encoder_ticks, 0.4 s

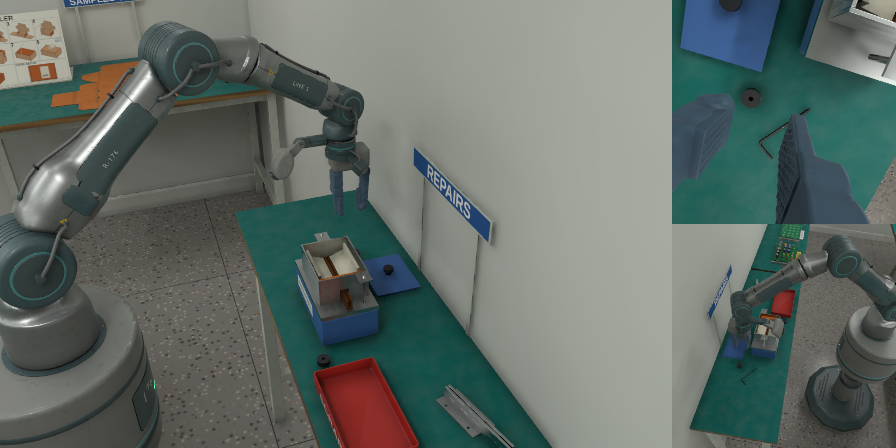R joints -32 45 78 0 58 -69, 586 342 159, -2 0 -100, -98 -17 2, 35. Torso joints 195. Base. Camera 438 -901 898, 9 84 -53, 99 -13 -3
1690,2562,2930,2052,2709,1266,35,195,0,0,2048

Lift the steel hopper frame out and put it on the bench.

1749,2415,3159,2045,2621,1211,19,195,0,0,2048
